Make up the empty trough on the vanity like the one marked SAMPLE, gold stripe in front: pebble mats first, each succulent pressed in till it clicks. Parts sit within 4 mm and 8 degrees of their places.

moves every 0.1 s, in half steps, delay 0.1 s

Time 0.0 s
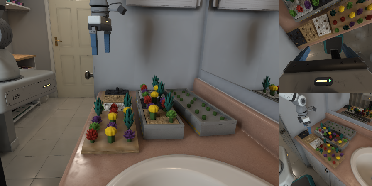C516 R464515440500600500479500402110e391399426

hold
B504500505
B514500517
B524501533
B530501545
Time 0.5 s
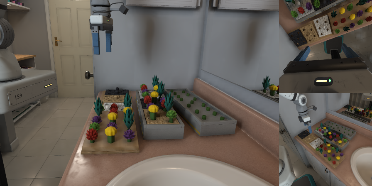C516 R467514442501600500480500402110e393399426

R500500503 B529501547
B522501540
B510502526
R497500498
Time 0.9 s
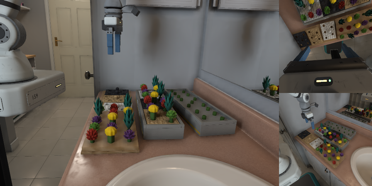C516 R476515449500600500489500401110e404399426

R495498496
hold
hold
hold
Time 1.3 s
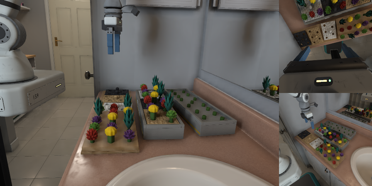C516 R475515449500600500490500401110e404399427

hold
R500524510500498500460 B500500500
R500552520500494500460
R500576530500492500460
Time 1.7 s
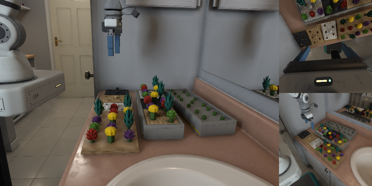C516 R475520451500600500492500400101e408400428

R497584535500490500460
R498590536500490500460
R500592537500490500460
R498592536500490500462
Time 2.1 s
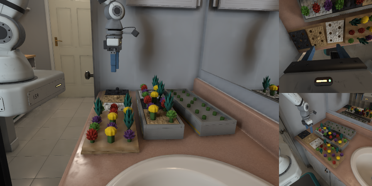C516 R475536458500600499498499400070e419404434

R497588535501490498500
R498580533503490500500
R499570529503492500500
R501556523500494500500
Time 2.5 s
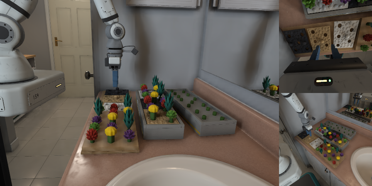C516 R474555465500600500505500400036e433413444

R499540514500496500500
R500520507
R500506503501498498500
hold
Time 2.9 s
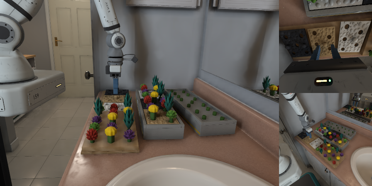C516 R474562468500600500508500400036e440418449

hold
R499520502
R498538503
R498538503
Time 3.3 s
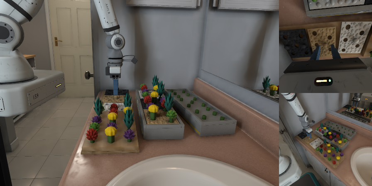C516 R474565468500600500508500400036e441419450

R502524501
R500510500500502500500
R500504500
hold
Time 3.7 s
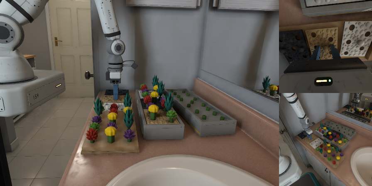C516 R474569469500600500508500400036e445423452

R498500499500500500464
hold
hold
hold
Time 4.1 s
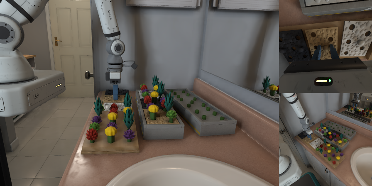C516 R474569469500600500507500400021e445423452

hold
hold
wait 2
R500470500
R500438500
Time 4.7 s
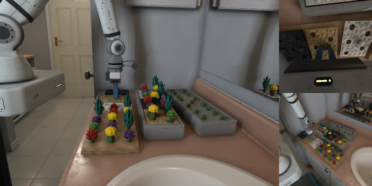C516 R474569469500600500507500400017e443422452

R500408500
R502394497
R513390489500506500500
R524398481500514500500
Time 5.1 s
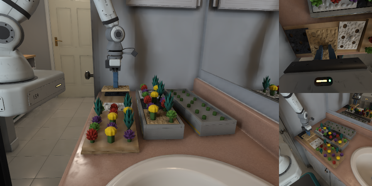C516 R474552469500600500507500400018e433413446

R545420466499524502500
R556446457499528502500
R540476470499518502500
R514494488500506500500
